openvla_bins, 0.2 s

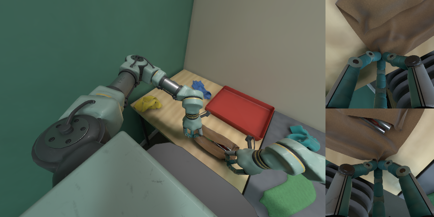R 312 252 500, -15 51 85, 65 69 -30, 3, tips 0 -14 145, 7 0 147, -7 0 147. L 157 141 591, 16 74 66, 77 33 -55, 3, tips 0 14 145, 8 -1 147, -6 0 147. Base. Camera 590, 0 -64 -77

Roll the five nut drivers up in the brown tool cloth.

129 127 128 128 129 134 5 128 128 128 128 128 128 128 128 128 128 127 128 125 125 125 4 128 128 128 128 128 128 128 128 128 128 128 128
